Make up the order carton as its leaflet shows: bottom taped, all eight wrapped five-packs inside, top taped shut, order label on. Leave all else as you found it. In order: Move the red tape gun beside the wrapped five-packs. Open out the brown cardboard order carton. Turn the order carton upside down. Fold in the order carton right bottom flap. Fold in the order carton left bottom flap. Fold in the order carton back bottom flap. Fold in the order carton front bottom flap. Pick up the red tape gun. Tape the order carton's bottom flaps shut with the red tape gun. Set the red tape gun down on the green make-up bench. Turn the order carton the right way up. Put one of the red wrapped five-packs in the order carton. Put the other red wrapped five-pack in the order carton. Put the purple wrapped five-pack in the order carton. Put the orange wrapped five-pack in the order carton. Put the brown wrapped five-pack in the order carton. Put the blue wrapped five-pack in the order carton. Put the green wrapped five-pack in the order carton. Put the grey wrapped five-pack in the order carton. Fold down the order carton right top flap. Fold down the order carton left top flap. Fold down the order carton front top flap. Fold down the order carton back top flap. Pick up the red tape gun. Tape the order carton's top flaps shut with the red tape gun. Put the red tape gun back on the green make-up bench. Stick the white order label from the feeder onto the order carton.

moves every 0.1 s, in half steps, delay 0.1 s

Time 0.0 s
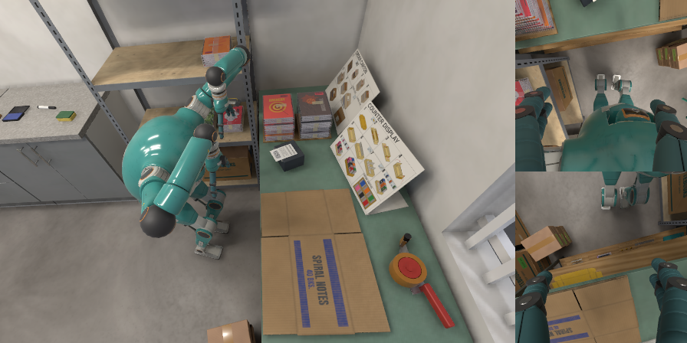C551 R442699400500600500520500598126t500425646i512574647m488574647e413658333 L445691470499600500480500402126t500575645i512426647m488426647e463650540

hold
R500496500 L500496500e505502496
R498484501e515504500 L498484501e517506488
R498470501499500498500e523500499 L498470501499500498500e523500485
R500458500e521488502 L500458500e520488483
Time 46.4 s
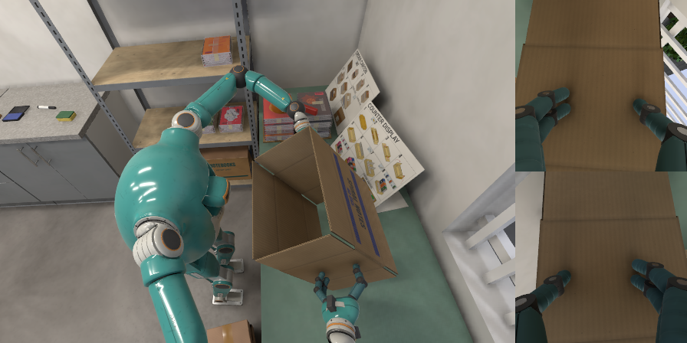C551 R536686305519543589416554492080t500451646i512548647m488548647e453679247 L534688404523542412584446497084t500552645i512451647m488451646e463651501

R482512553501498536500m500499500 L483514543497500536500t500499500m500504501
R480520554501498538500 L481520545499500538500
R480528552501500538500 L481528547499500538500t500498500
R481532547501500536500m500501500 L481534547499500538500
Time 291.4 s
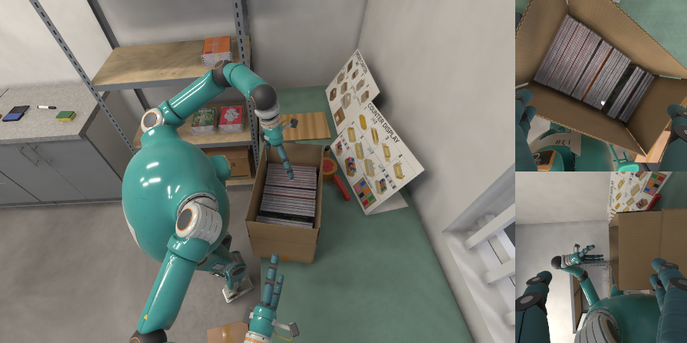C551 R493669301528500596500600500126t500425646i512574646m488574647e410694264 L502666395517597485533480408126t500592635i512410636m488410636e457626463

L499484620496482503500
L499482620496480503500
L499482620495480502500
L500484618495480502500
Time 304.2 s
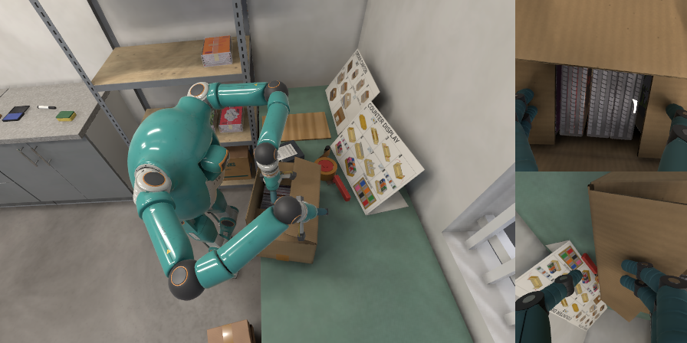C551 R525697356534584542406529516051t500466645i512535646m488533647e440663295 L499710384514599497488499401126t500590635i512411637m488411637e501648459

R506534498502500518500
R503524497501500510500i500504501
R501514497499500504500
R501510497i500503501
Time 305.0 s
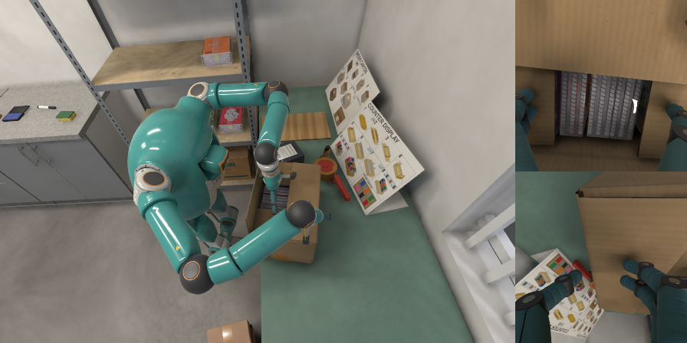C551 R525701356523587544403517517051t500466645i512536647m488533647e446665298 L499710384514599497488499401126t500590635i512411637m488411636e501648459

L503456501502496506500t500504497i500495497m500495497
Ri500499501 L503428501501496508500t500505497i500495497m500495497
L500410500501494510500m500496498
Ri500498501 L502404499502494512500
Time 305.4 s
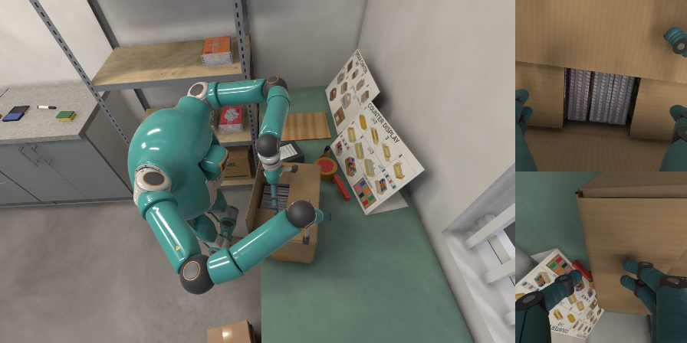C551 R525701356523587544403517517051t500466645i512536647m488533647e446665298 L499698384509600498491499400126t500595632i512406634m488407634e501644459

Ri500498500 L495406506502494512500
Ri500498500 L480416515501494510500
Ri500497500 L459436530502496508500
Ri500497500 L436468543
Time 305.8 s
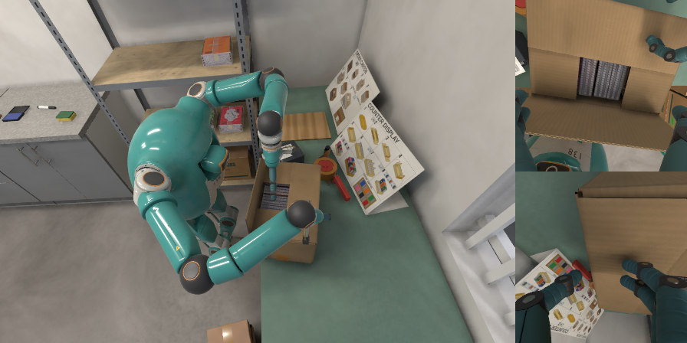C551 R525701356523587544403517517051t500466645i512535647m488533647e446665298 L495679386501600499495499400126t500596632i512405633m488405633e498634459

L425488553
Ri500496500 L421496554
L423504554
L426518551
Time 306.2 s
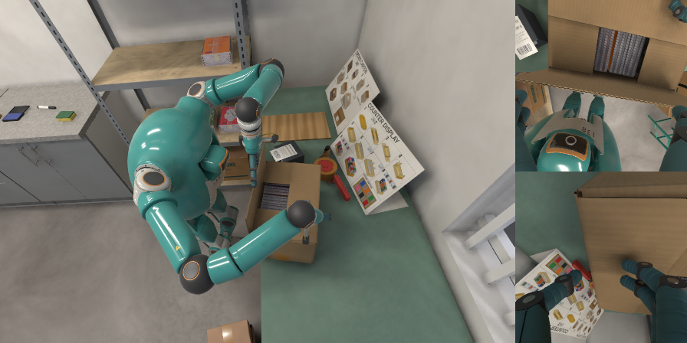C551 R525701356523587544403517517051t500466645i512535647m488533647e446665298 L479675397501600500496500400126t500596632i512405633m488405633e498630467

Ri500496500 L447540538
L486564517e510524512
L529562497
Ri500497500 L567534487499500498500
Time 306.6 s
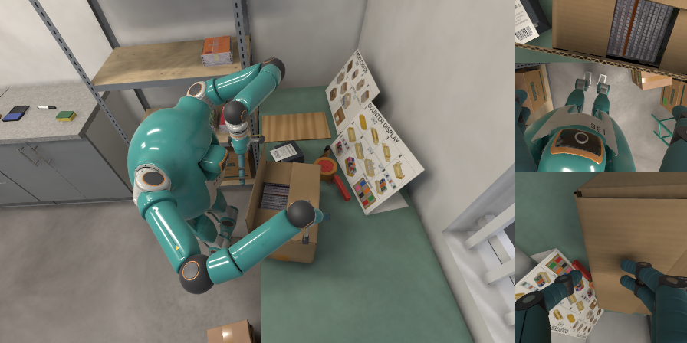C551 R525701356523587544403517517050t500466645i512533647m488533647e446665298 L471685404500600500496500400126t500596632i512405633m488405633e500632471

L587516483498500494500
L591524482499500490500
L585540484498498488500t500500499
L573552485499496490500
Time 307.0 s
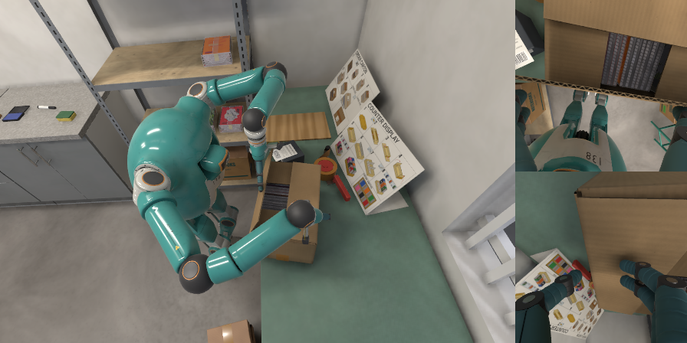C551 R525701356523587544403517517049t500466645i512532646m488533647e446665298 L488691401505600499494499400126t500596632i512405633m488405633e501637473

L561558487500496494500
Ri500499500 L549560489501496496500
Ri500500501 L537558492501496496500t500499501
L525552494t500499500
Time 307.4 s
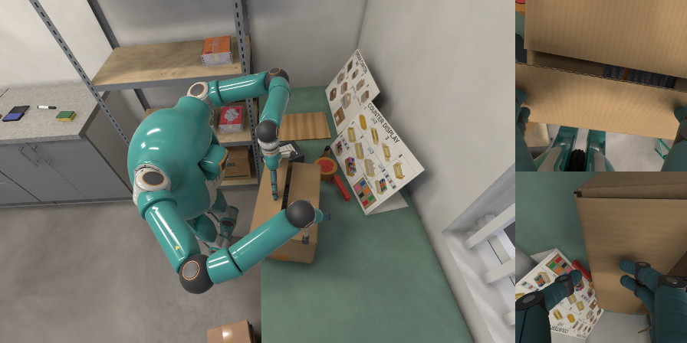C551 R525701356523587544403517517049t500466645i512531646m488533647e446665298 L499702399510600497495498400126t500597630i512404633m488405633e503644474

L516544497t500497502i500504502m500503502
Ri500501501 L512530498t500493505i500507505m500506504
L508520498t500490507i500510506m500510506
Lt500491506
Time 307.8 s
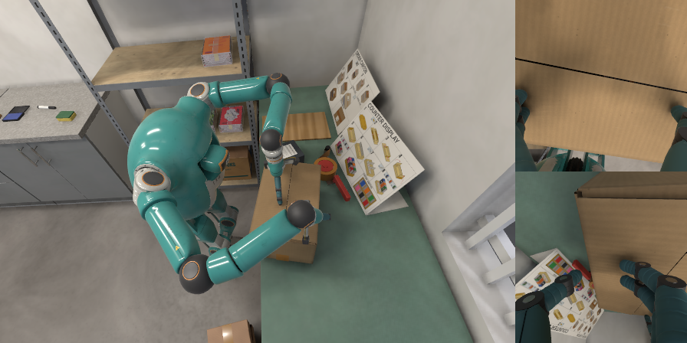C551 R525701356523587544403517517049t500466645i512532646m488533647e446665298 L501709398511599499497500400126t500593633i512406634m488405633e504648472

Lt500495503i500505503m500508505
Ri500501501 Lt500498502i500503502m500505504
Lt500500501i500501500m500504502
R506502498t500496500i500506501m500504500 L499504498t500501499i500500501m500503502
R510490497i500507500 L496490499t500504496i500497498m500499500
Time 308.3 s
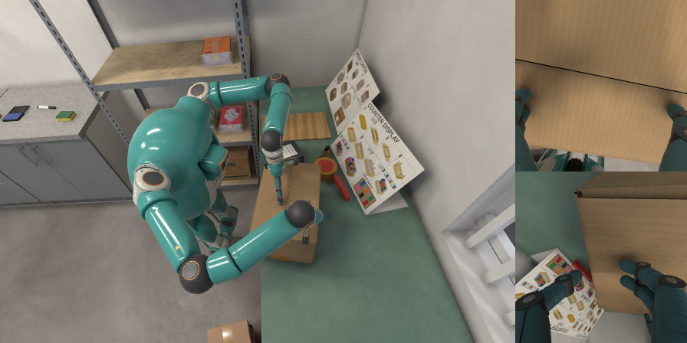C551 R525701356523587544403517517049t500466645i512532646m488533647e446665299 L502709398511599499497500400126t500591635i512408635m488405633e504649472

R513468496i500508500 L488468502t500509493i500492496m500494497
R517440495 L478438505t500510492i500491494m500493496
R505424494i500505500 L476420510t500509493i500492494
R480422496i500503500 L485416517t500506495i500496497m500498498
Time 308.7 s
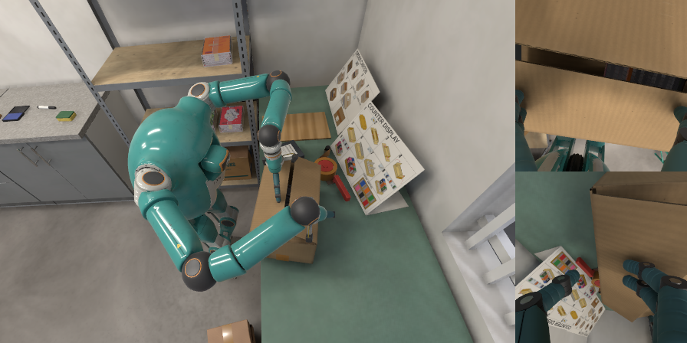C551 R528694355523587543403517517058t500463645i512538647m488536647e448661300 L500702399511599498496499400126t500599629i512401631m488400631e503645473

R454432494i500498500 L497424522t500503497i500498499
R431446493 L508434525t500500499
R418458492i500497500 L515442527t500499500
R416464493 L519444527i500501500
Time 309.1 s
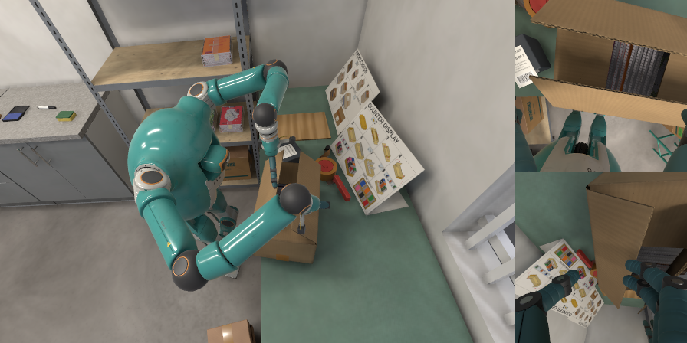C551 R517678354524587543403518517058t500462645i512538647m488537647e439653295 L499683404511599498496498400126t500601626i512397628m488399629e501635479

R427468496 L519454526i500501500
R449478497 L512468517
R472488498 L507482510
R489496497
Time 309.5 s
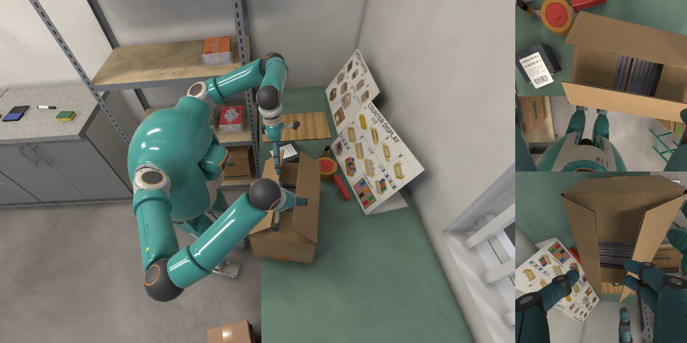C551 R503672353524587543403518517058t500462645i512537647m488537647e431650291 L502675408511599498496498400126t500601626i512398629m488399629e500632482

hold
hold
hold
hold
hold
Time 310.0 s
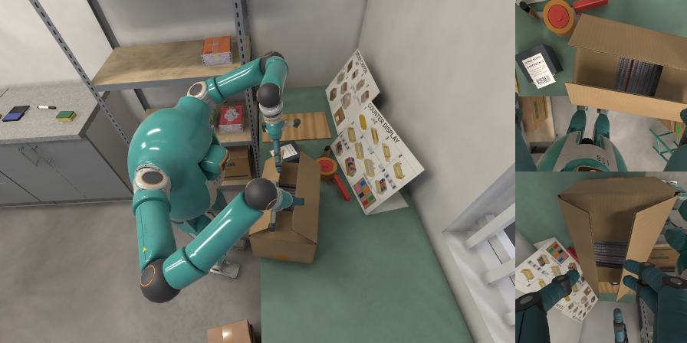C551 R502672352523587543403517517058t500462645i512537647m488537647e430650291 L502674409511599498496498400126t500601626i512399629m488399629e500631482

R503502501
R504502501
R502502499
hold
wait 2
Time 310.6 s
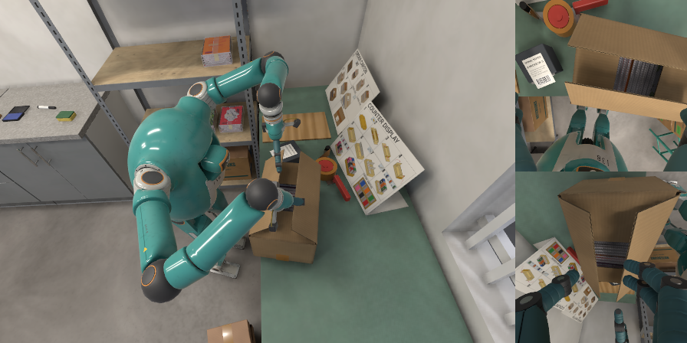C551 R502672353523587543403517517058t500462645i512537647m488537647e430650291 L502674409511599498496498400126t500601626i512399629m488399629e500632482

B496504492
B488512478
B480521462
B474527451
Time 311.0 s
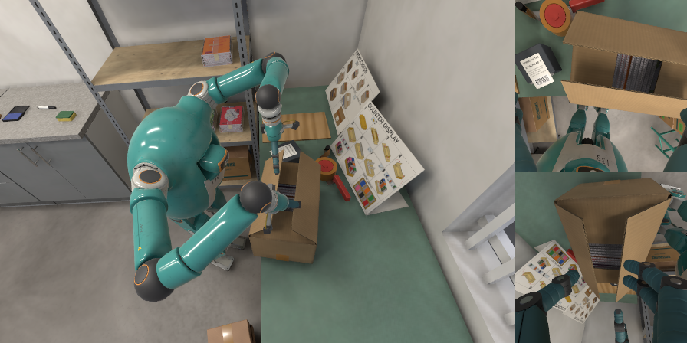C551 R498672351525587543404517521058t500462645i512537647m488537647e425650293 L500675407510599498492499400126t500601626i512399629m488399629e500632482

B472530446
L501500502 B473529447
B477525454
B483518467
